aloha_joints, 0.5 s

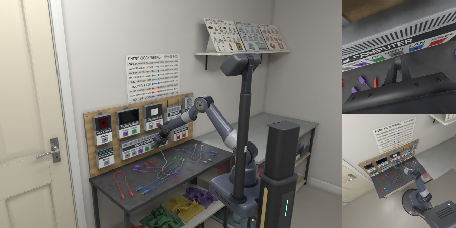R joints -25 53 68 -13 24 20, 679 264 100, 56 16 -81, 26 -97 -1, 15. Torso joints 442. Base. Camera -864 974 820, 85 -46 -27, -48 -88 0
[-0.433, 0.919, 1.194, -0.222, 0.424, 0.344, 0.13, 0.442, 0.000, 0.000, 0.000]

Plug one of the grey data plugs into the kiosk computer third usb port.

[-0.429, 0.950, 1.136, -0.205, 0.450, 0.323, 0.00, 0.442, 0.000, 0.000, 0.000]
